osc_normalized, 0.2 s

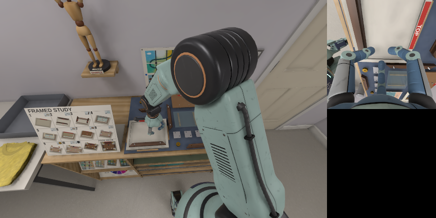R 390 232 92, -1 0 -100, 88 -48 -1, 36, tips 0 -26 146, 22 13 146, -22 13 146. Base. Camera 44 205 737, 60 -4 -80, -7 -100 0

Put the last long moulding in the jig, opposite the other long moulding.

[0.263, -0.201, 0.001, 0.007, 0.006, -0.525, 0.47, 0.000, -0.004, 0.011, 0.020, 0.007, 0.004, -0.019, 0.006, 0.005, 0.000, 0.000, 0.000]
